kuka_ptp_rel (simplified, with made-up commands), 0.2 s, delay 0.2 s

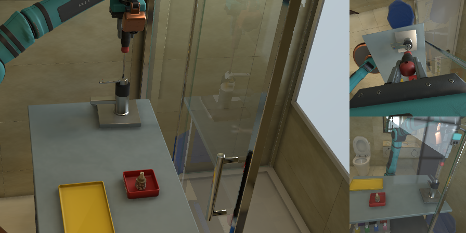R joints -38 13 60 0 107 112, 604 422 1189, 0 0 -100, 96 28 0, 31. Base. Camera 644 -1308 2104, 7 81 -58, 99 -2 11

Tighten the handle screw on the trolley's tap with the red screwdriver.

PTP_REL {A1 0.04, A2 0.16, A3 -0.22, A4 0.09, A5 0.28, A6 3.37}
GRIP(21.5)
